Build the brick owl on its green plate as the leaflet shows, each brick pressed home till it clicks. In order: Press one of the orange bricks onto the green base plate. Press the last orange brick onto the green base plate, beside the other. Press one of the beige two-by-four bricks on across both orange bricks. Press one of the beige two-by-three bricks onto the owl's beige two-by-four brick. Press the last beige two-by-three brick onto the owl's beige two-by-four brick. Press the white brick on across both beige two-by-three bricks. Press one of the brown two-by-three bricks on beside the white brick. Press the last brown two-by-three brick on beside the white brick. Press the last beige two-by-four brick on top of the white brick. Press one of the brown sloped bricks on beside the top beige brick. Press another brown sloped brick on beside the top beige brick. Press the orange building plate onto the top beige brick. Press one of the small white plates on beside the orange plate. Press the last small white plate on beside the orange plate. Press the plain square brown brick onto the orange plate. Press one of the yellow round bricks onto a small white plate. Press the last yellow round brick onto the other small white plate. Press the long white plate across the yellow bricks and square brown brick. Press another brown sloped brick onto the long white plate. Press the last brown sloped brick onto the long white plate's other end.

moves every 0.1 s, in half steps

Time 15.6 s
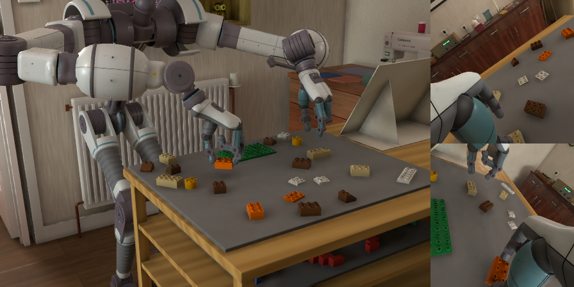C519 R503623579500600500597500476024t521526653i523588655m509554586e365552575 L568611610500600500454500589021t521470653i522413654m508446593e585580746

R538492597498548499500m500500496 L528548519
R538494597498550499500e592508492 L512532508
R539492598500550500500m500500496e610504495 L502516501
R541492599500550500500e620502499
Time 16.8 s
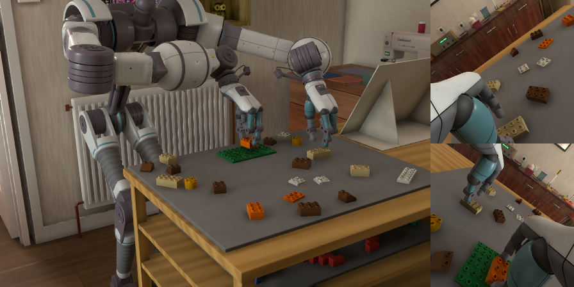C519 R522625628501600499553498415025t521526653i523588655m509555579e417559579 L573620614500600501456500590022t522471653i522412654m508446593e585582750

hold
L502500501
Rt503526494m500501500
hold
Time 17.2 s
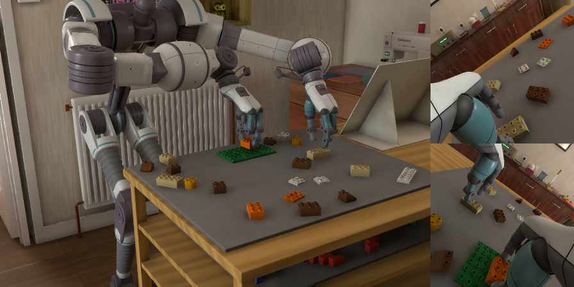C519 R522625627501600499553498415025t521526653i523588655m509556579e417559579 L573620614500600500456500590022t522471653i522412654m508446593e585582750

hold
R500502500502502501500
R501502498503504503500
R501504498503504503500
R500508497503504500500
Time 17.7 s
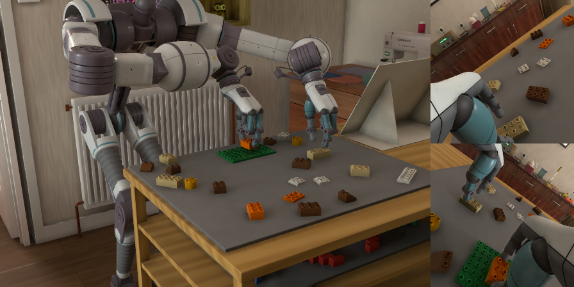C519 R522626627499600500551500414025t522526653i523588655m509556579e418560579 L573620614500600500456500590022t522471653i522412654m508446593e585582750

R500508500
R500506500
R500506500
R500508500
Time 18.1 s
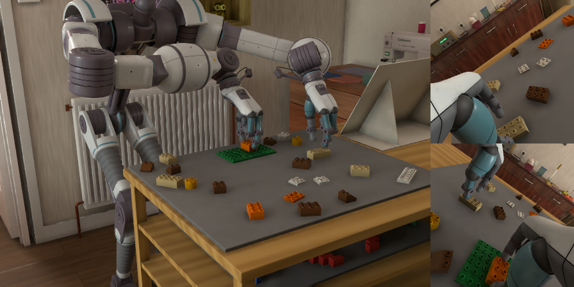C519 R522627627500600501550501413025t522526653i523588655m509556579e417561579 L573620614500600500456500590022t522471653i522412654m508446593e585582750

R500510500
R500514500
R500516500t504526494
R501520498
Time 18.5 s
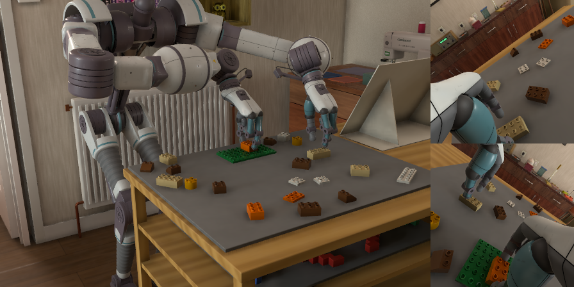C519 R522628627500600501550501413025t521526653i523588655m509556579e417562579 L573620614500600500456500590022t522471653i522412654m508446593e585582750

R501524498500500503500
R498528499t502525494
hold
hold
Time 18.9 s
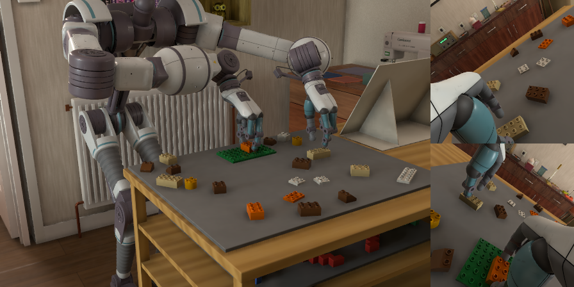C519 R522629627500600501550501413025t521526653i523588655m509556579e418563579 L573620614500600500456500590022t522471653i522412654m508446593e585582750

R500512500t501513498i502487498e502498501 L501488498500504500500e505488504
R500502500t501500500i500499500e500492500 L503470503500510500500e508478509
R500502500t500499500i500501500 L505444515497524500500
R500502500 L505430528499536502500
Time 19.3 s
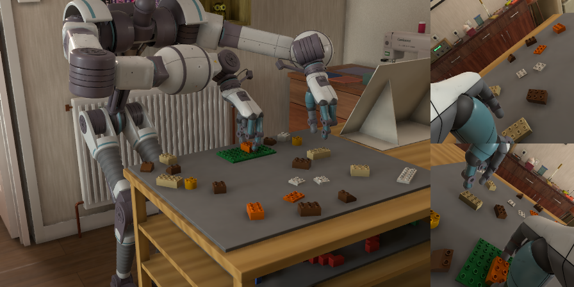C519 R522629627499600501550501413028t521524653i523589655m509556579e418561579 L574612616500600500467500594022t522471653i522412654m508446593e586579752

R499498502t500500499i500501500 L507428538499538502500
R500490500t500499500i500501500 L506438539500534500500
R500476500t500496500i499505500m500500501 L505464534500524500500
R501460493t500495501i499507500m500499506 L504484522499512502500
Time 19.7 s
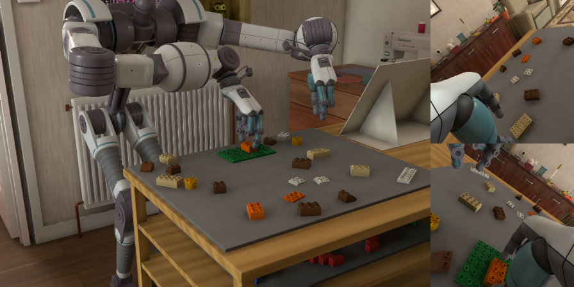C519 R522625627499600501550501413032t521522653i522592655m508556579e418561579 L575602624501600499488501599022t522471653i522412654m508446593e587573760

R499450459500502500500t500497500i499505499m500498509e472466489 L501498511500504503500
R499448419500506500500t500499500i499502500m500498509e456462486
R495466387500510500500m500500507e444474486 L500500500
R495488369500514500500m500501505e438492486
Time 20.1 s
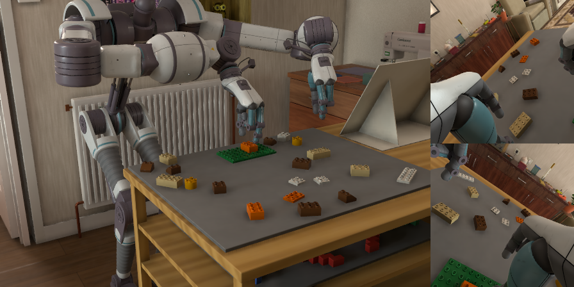C519 R521617609499600501546501411035t521520653i521596655m508554590e410554576 L575602625500600499489501599022t522471653i522412654m508446593e587573762

R496502361501516498500e447498491
R497506363498516499500m500500502e454498492
R496504364498516499500e463498494
R495502363498518499500e471500496
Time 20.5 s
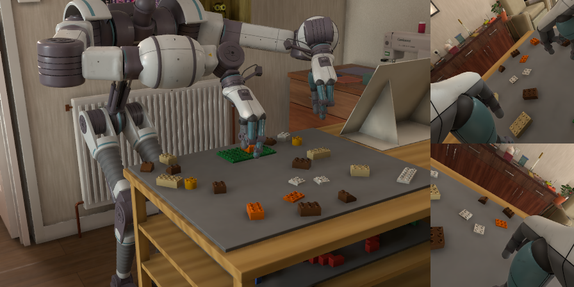C519 R521618580499600501535502406035t521520653i521596655m509554592e400554575 L575602625500600500489500599022t522471653i522412654m508446593e587573762

R496502361498518499500e479500497
R496504361498516499500e486502498
R497506363498516499500e493504499
R497504363497516497500e503502500
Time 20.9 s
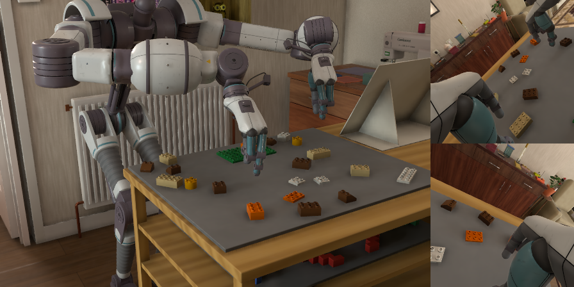C519 R520618555499600502524502403035t521520653i521596655m509554593e397554574 L575602624500600500489500599022t522471653i522412654m508446593e587573762

R497504363496516499500e514502502
R498506365496516499500e521504503
R500510381498512499500e526508504
R499520401498508499500e523512504
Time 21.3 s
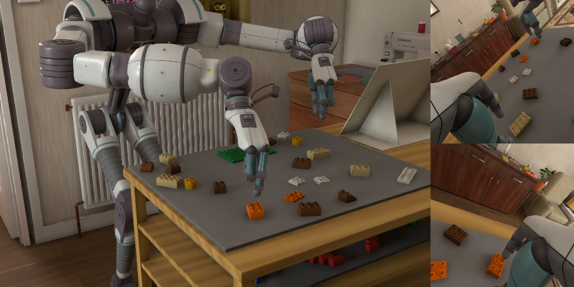C519 R519619527499600501514501401035t521520653i521596655m509554593e401555575 L575602625500600500489500599022t522471653i522412654m508446593e587573762

R500522436
R501524469
R502516491
R503506500
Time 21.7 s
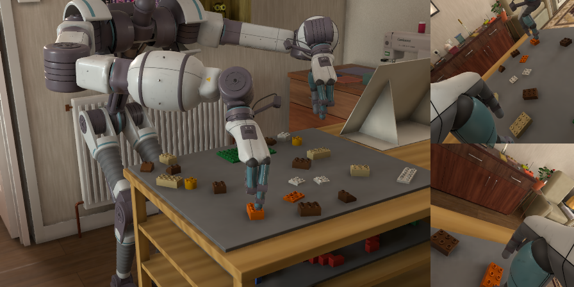C519 R519623518500600501512501401035t521520653i521596655m509554593e404557575 L575602624500600500489500599022t522471653i522412654m508446593e587573762

hold
hold
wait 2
R499502502500502500500
R499504502
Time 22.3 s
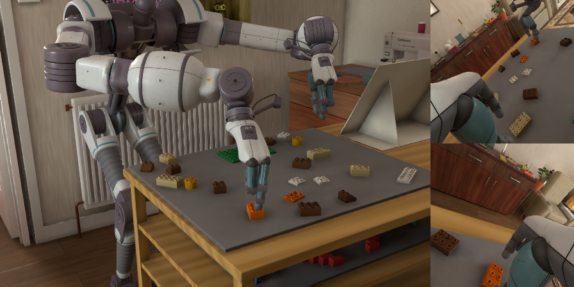C519 R519624518500600500512500401035t521520653i521596655m509554593e404557575 L575602624500600500489500599022t522471653i522412654m508446593e587573762

R499510502
R500514500
R500520500
R500522500
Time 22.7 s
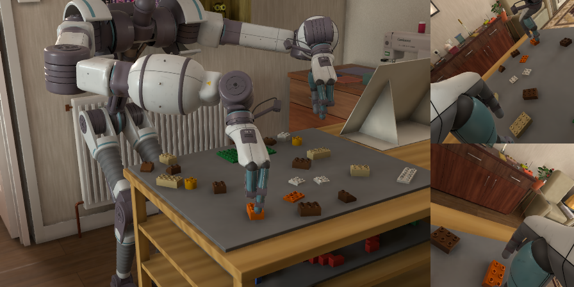C519 R519626518500600500512500401035t521520653i521596655m509554593e404559576 L575602625500600500489500599022t522471653i522412654m508446593e587573762

R500520500
R500514500
hold
hold
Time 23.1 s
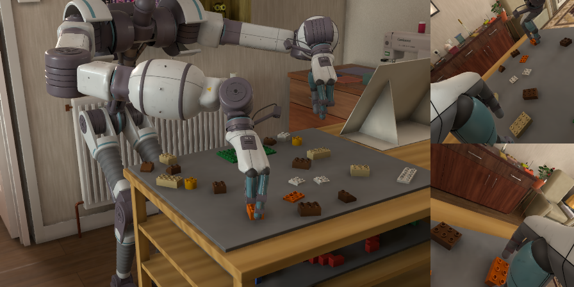C519 R519630518500600500512500401035t521520653i521596655m509554593e404560576 L575602624500600500489500599022t522471653i522412654m508446593e587573762

R500500500
hold
Rt500502500i500497500
R500502500t500505500i501494500 L499506492500496500500
Rt500509500i501491500 L497516482500490500500
R503504500t500510500i501494500 L495540469501476498500
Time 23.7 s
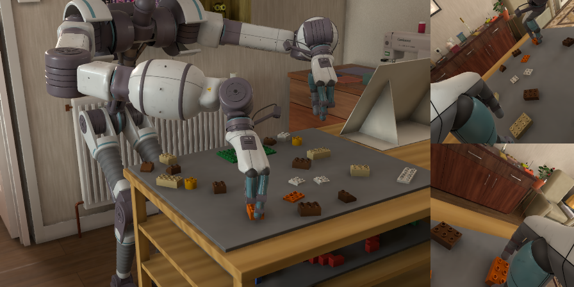C519 R519630518500600500512500401028t521524653i522591655m509554593e404560576 L575603623500600499485500599022t522471653i522412654m508446593e587574760

Rt500504500i501494500 L493560459501464498500
R500500500t501506499i501490498m500500499 L493568459501460498500e494528458
R500498500t502515497i503481496m500500496 L496564468500466500500
R500484503t502524494i503474493 L499548480498478499500
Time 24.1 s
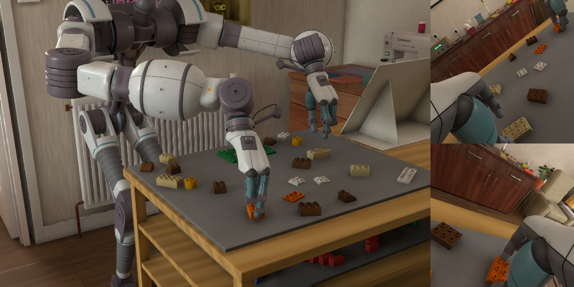C519 R519630518500600500512500401025t521526653i522588655m509554591e404561576 L574616615499600500461500592022t522471653i522412654m508446593e586579752

R499470513i503476494m500500496e494480498 L499534492500490497500
R496466550499498502500t502527493i504474493m500500496e483476496 L498518499
R495472591499494502500m500500496e470482495
R494484619500488500500t502526494m500500496e463490494
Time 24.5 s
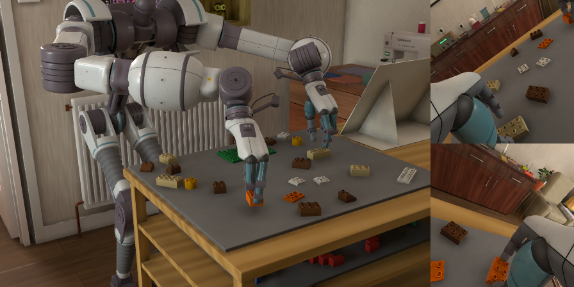C519 R519624528500600499513499401024t521527653i523588655m509554586e401557575 L573621614500600500457500590022t522471653i522412654m508446593e585582751

R495488628500484500500e464494495
R492496631502484501500m500500496e476498497
R495494631502484501500e480496499
R494496632503482500500m500500496e490496499
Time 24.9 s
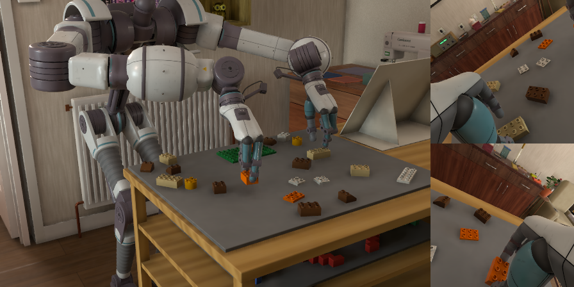C519 R517622555501600499525498403024t521526653i523587655m509554582e395556574 L573620614501600500457500590022t522471653i522412654m508446593e585581751

R495496634503482500500e493498499
R495496634502482501500t503526493m500501498e503500500
R495496634503482503500e513500501
R495496634503482503500e520500501
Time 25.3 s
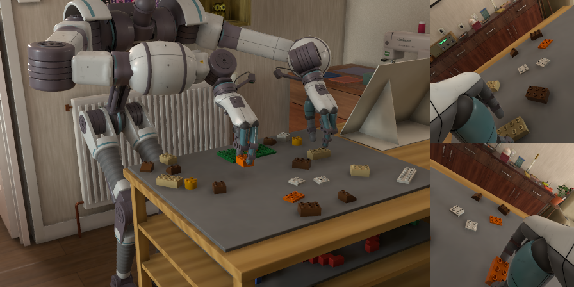C519 R516621583501600499537499407025t521526653i523587655m509555579e395556574 L573620614501600500457500590022t522471653i522412654m508446593e585582751

R495494634502482501500e527500502
R494496632502482501500e536502505
R495500628502484501500e544506507
R497508614502488501500e544512507
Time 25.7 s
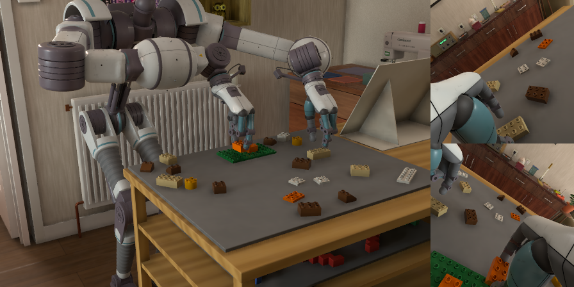C519 R515620607501600499547499412025t521526653i523587655m509555579e401556575 L573620614501600500457500590022t522471653i522412654m508446593e585582751

R497518592e546514508
R498526554502498501500
R500528521
R502520501
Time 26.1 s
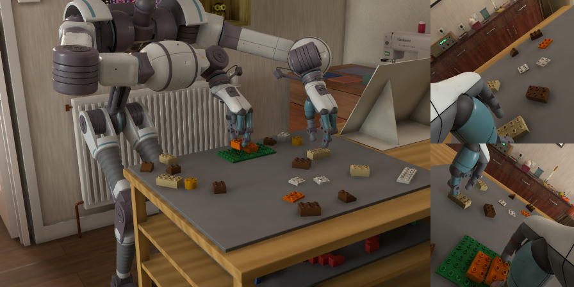C519 R514624623501600499550499414025t521526653i523587655m509555579e408560576 L574621614501600500457500590022t522471653i522412654m508446593e585582751

hold
R500502500
hold
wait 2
R501500498 L501502498
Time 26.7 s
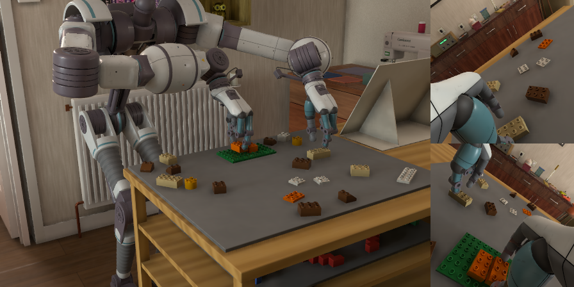C519 R514626623500600500550500414025t521526653i523587655m509555579e408560576 L573620614501600500457500590022t522471653i522412654m508446593e585582751

R503500500502500501500
R504502501 L501504498
R504502501503500500500 L500506497
R503504500 L500506497
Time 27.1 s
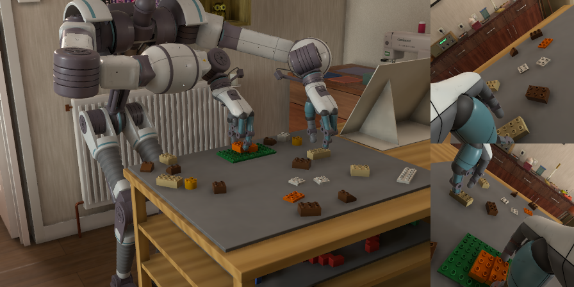C519 R515626623500600501550501414025t521526653i523587655m509555579e409561577 L574621614501600500457500590022t522471653i522412654m508446593e585582750

R501504498 L500504497
R500506500 L501504498
R502508501 L501506498
R499512502 L501506498499498502500
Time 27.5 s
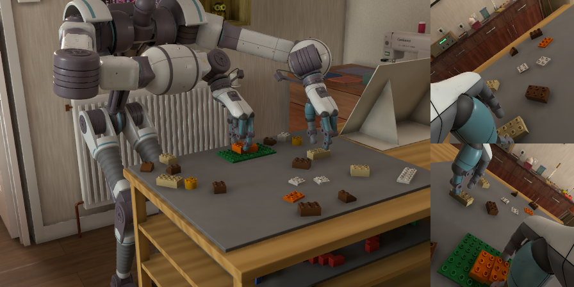C519 R515627623500600501550501414025t521526653i523588655m509555579e408561577 L574622613500600500457500590022t522471653i522412654m508446593e585582750

R499516502 L500506497
R500518500t504526494m500501500 L500502497500500500500
R500522500 L500502497
R499526502 L503504497
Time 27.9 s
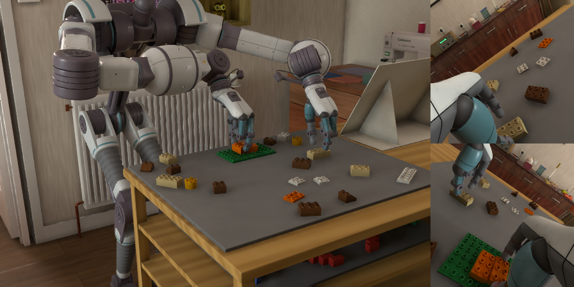C519 R515627623501600501551501414025t521526653i523588655m509556579e408562577 L573623613500600500456500590022t522471653i522412654m508446593e585583750

R499530502t503525494 L503510497
R500532500e502508501 L503518497
R500530500 L501524498
R499520502 L503524500
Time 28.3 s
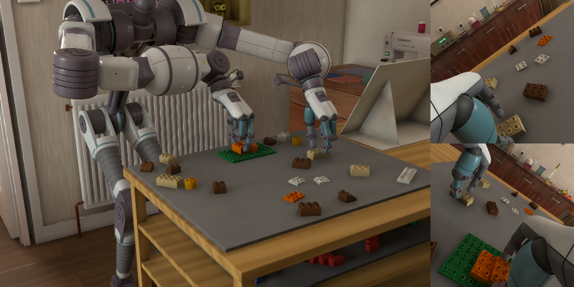C519 R515628623501600501550500414025t521526653i523587654m509556579e408562577 L573626613500600500456500590022t522471653i522412654m508446593e584584750

R499510502 L504520498
R499510502
R499510502
hold
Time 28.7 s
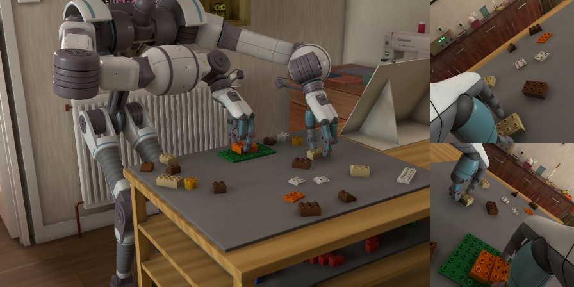C519 R515628623501600501550501414026t521526653i523587654m509556579e408562577 L574628613500600500456500590022t522471653i522412654m508446593e584585750

L500500500
R499510502
R499506502
R499500502
R499498502
R499496502
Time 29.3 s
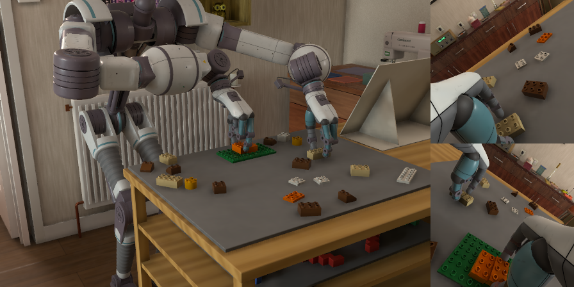C519 R515627623500600501550501414026t521526653i523587655m509556579e408561577 L574628613500600500456500590022t522471653i522412654m508446593e584585750

R500494500
R500494500
hold
hold
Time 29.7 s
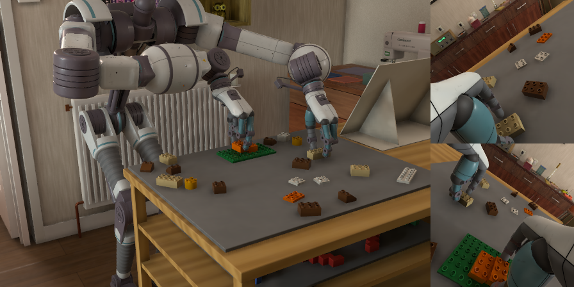C519 R515626623500600502550501414026t521526653i523587655m509556579e408561577 L574628613500600500456500590022t522471653i522412654m508446593e584585750

hold
R500500500499502502500
R502500501
R500500503500502500500
R499502502498502499500
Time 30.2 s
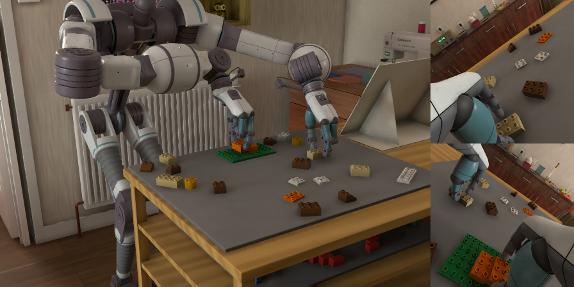C519 R515626623500600501549501413026t521526653i523587655m509556579e409561577 L574628613500600500456500590022t522471653i522412654m508446593e584585750

R500504500
R500506500
R500508500
R500508500
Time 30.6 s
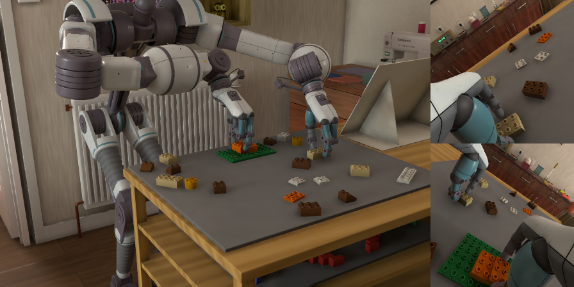C519 R515627623500600500549500413026t521526653i523587655m509556579e410562577 L574628613500600500456500590022t522471653i522412654m508446593e584585750

R500510500
R500512500e504498501
R500516500
R500520500
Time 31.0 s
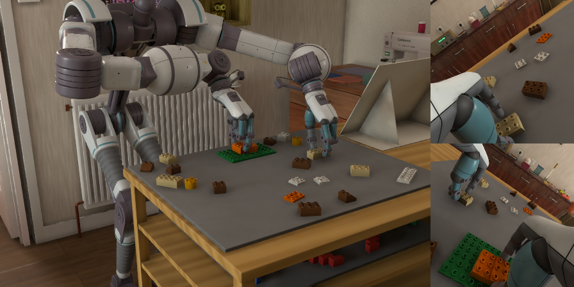C519 R515628623501600500549500413026t521526653i523587655m509556579e410561577 L574628613500600500456500590022t522471653i522412654m508446593e584585750

R500522500
R500526500
hold
hold
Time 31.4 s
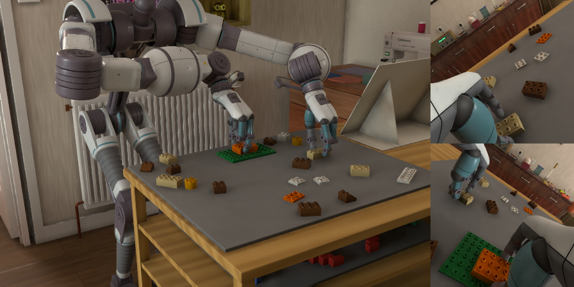C519 R515629623501600500549500413025t521526653i523587654m509556579e410562577 L574627613500600500456500590022t522471653i522412654m508446593e584585750

R500510500t501513498i502487497 L501504498t500495500i500502500
R498502499t500499500i500499500 L501506498t500494500i501506501
R500500500i500501500 L501506498t500494500i501509501
R500500500 Lt500495500i501507500
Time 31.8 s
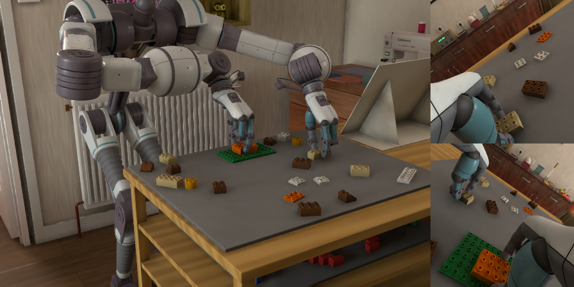C519 R515628623500600500549500413029t521524653i522589655m509556579e410562577 L574628613500600500456500590014t522466654i523417656m508446593e584585750

R500496500t500500499 Lt500500499i500503499
R500490500t500499500i500501500 L500496500t500490497i501510497m500500498
R500478500t500496500i499505500m500500501 L497482500t502480494i503519494m500501496
R496468499500498500500t501495501i499507500m500499506 L485466502t502473492i504525492e504482495
